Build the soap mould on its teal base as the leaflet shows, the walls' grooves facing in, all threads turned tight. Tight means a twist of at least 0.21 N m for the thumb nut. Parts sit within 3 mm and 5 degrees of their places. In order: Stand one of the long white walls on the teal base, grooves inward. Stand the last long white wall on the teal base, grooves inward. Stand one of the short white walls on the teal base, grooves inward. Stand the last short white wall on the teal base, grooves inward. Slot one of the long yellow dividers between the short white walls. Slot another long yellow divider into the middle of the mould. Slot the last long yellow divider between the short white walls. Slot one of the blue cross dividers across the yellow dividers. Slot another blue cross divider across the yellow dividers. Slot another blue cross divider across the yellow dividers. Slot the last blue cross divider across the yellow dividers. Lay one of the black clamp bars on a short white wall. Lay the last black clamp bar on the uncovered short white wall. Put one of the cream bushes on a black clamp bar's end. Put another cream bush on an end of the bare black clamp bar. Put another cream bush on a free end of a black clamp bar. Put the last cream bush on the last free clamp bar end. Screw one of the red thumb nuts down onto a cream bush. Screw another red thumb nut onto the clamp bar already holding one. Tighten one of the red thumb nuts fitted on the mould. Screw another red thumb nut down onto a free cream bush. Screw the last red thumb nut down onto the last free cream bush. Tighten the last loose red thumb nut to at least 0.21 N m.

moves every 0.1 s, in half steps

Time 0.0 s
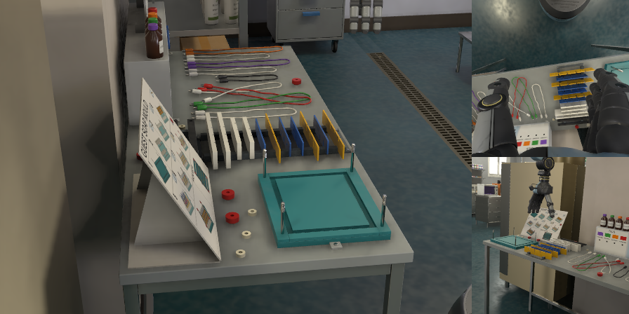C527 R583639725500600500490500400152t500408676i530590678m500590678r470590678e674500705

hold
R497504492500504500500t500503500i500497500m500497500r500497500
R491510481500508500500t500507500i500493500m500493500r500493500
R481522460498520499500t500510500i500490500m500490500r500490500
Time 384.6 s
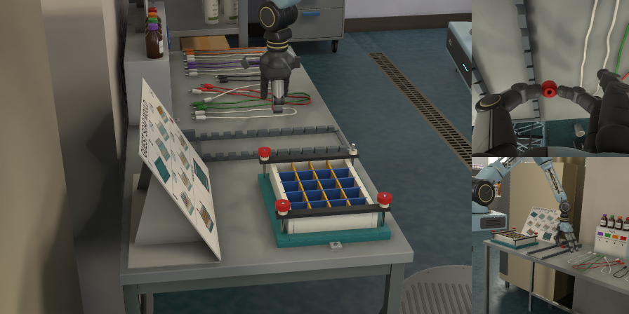C527 R524703718500600505497495600025t500473658i530595676m500522660r470600675e569535675

R491532421498482499500
R494532455497488501500
R497526479497494501500
R501516494
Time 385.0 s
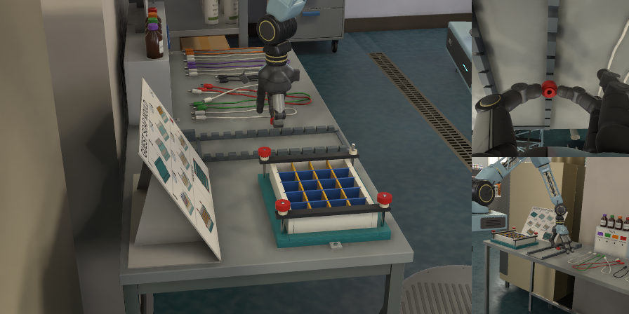C527 R523709709500600504489496599025t500473658i530595676m500522660r470600675e567538671

hold
R500500500500500500500
hold
hold
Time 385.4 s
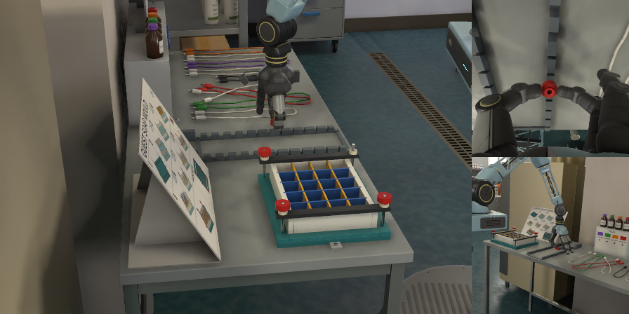C527 R523709709500600504489496599025t500473658i530595676m500522660r470600675e567539671

hold
R499504502
R496508503
R496510505
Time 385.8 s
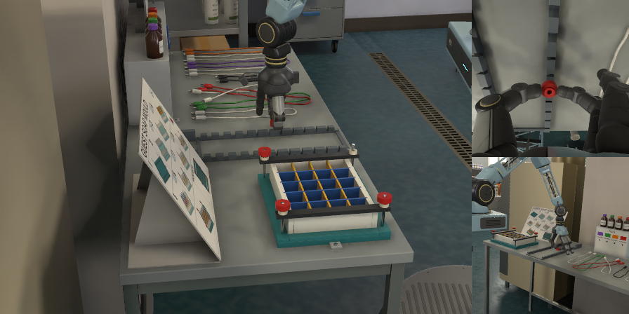C527 R522710709500600504489496599025t500473658i530595676m500522660r470600675e566539671

R496510503
R499510502
R500510500
R499510502
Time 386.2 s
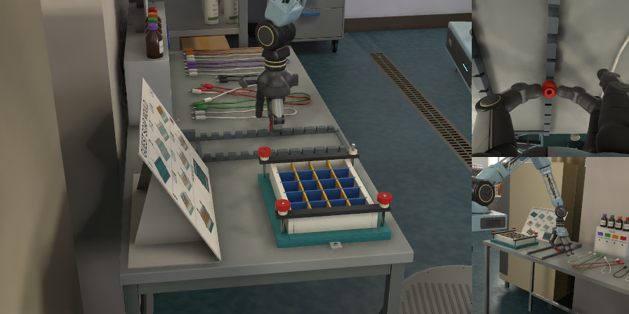C527 R522712709500600504489496599025t500473658i530595676m500522660r470600675e565541672

R499508502
R499508502
R500506500
R502506501
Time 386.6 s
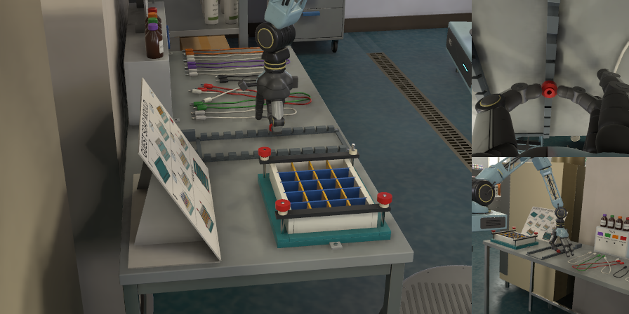C527 R522714710500600504489496599025t500473658i530595676m500522660r470600675e564542673

R500500500
hold
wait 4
Rt500505498i500499500m500493497
R502500501t500502499m500497499
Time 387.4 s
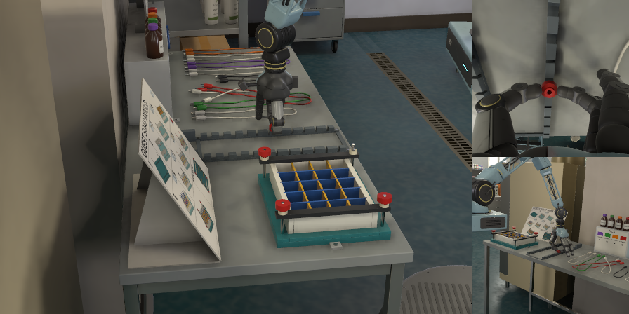C527 R522714710500600504489496599025t500473658i530595676m500522660r470600675e564542673

Rt500499500i500501500m500500501
Ri500501500m500501500
Rt500499500
Rt500499500m500501499
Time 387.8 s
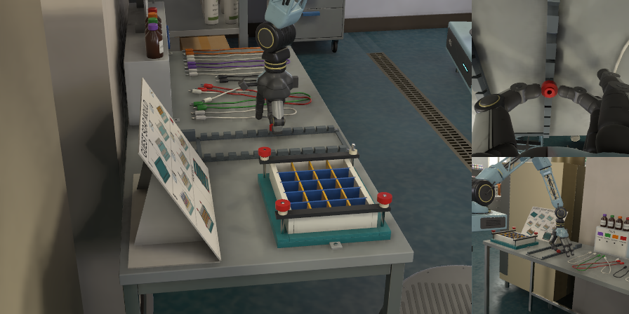C527 R522714710500600504489496599028t500472658i530596676m500524660r470600675e564542673

Rt500497500m500503500
Rt500492500i500509495m500508500r500508495
Rt500491500i500517490m500510500r500514491
Rt500495500i500517490m500506500r500518487
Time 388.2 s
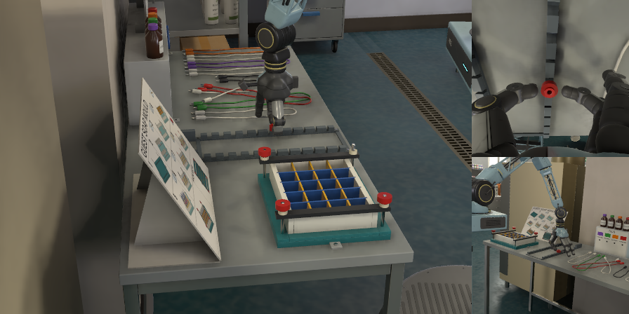C527 R522714710500600504489496599043t500465657i530607670m500532660r470609669e564542673

Rt500499500i500516489r500514490
Ri500513490r500511491
Ri500510492r500507494
Ri500507495
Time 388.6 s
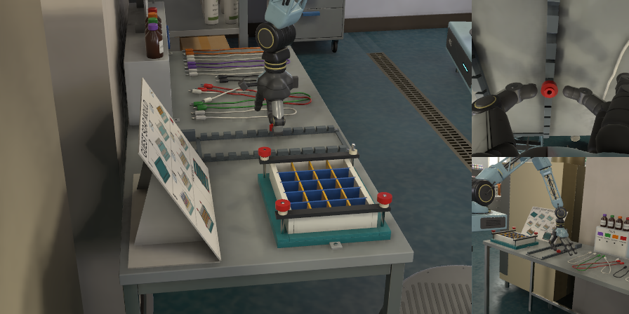C527 R522714710500600504489496599044t500465657i530622659m500532660r470623659e564542673

Rr500503498
Ri500501499
hold
Ri500502498
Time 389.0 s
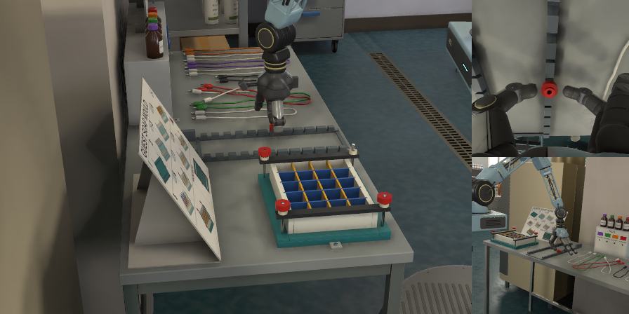C527 R522714710500600504489496599044t500465657i530622660m500532660r470625657e564542673

R500492500
R500480500
R500462500
R500448500
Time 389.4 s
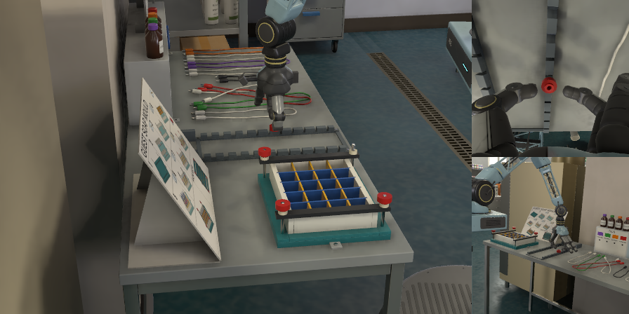C527 R522710710500600504489496599044t500465657i530623659m500532660r470625657e566539672

R500446500i500503497
R501458498
R502476501
hold
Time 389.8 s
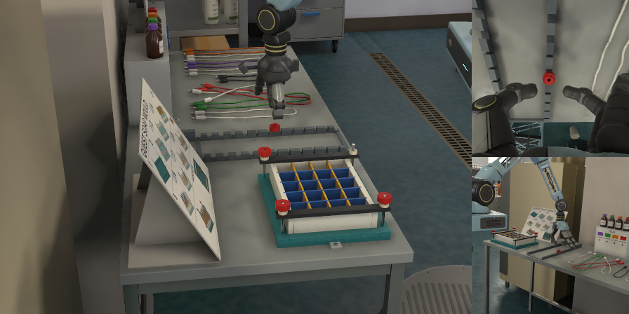C527 R522701710500600504489496599044t500465657i530622659m500532660r470625657e571534670

R500498500
hold
hold
Rt500500501
Rt500494508m500507507
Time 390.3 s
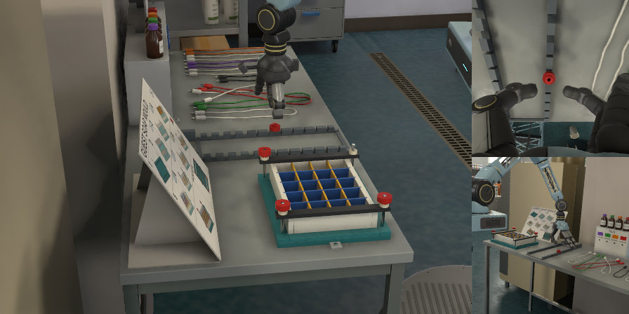C527 R522701710500600504489496599044t500465658i530622659m500533660r470625657e571534669

Rt500476518m500525517
Rt500459519m500544518
Rt500454512m500548510
hold
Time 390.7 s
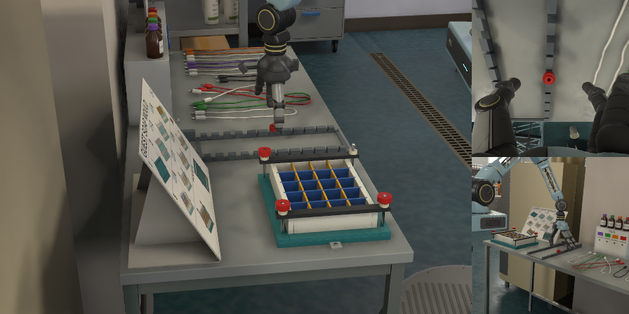C527 R522701710500600504489496599137t500421679i530622659m500582679r470625657e571534669

Rt500483499m500515499
Rt500491497m500504499
hold
Rt500498498i500502498m500502498r500502498
